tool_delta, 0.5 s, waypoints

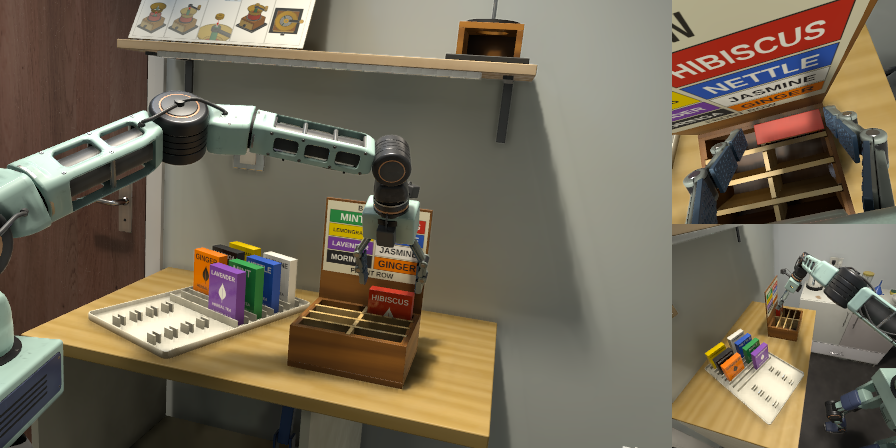R 137 345 1139, 13 88 45, 96 1 -28, 99. Base. Camera 503, 2 21 98, 100 -8 0

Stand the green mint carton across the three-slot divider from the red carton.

R505313489485500526503 B500500500
